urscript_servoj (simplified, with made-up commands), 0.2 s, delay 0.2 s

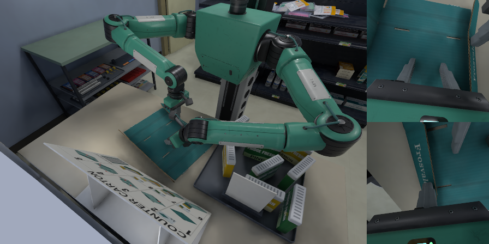R joints 98 18 -106 114 -88 75 6, 448 2 39, 0 0 -100, 100 -4 0, 0. L joints 80 45 -95 106 -72 46 -44, 547 69 18, -3 -67 -74, -100 5 -1, 53. Torso joints 584. Base. Camera 875 440 617, -51 -48 -71, -68 73 -1
right: servoj([1.7149, 0.3181, -1.8458, 1.9838, -1.5328, 1.3028, 0.1097])
right: rq_move(255)
left: servoj([1.3996, 0.7850, -1.6655, 1.8442, -1.2582, 0.8003, -0.7762])
left: rq_move(131)
set_torso([0.584])
set_base([0.000, 0.000, 0.0000])

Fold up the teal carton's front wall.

right: servoj([1.7170, 0.3180, -1.8476, 1.9794, -1.5435, 1.3019, 0.1115])
left: servoj([1.3939, 0.7779, -1.6765, 1.8399, -1.2668, 0.8052, -0.7783])
left: rq_move(129)
set_base([0.000, 0.000, 0.0001])
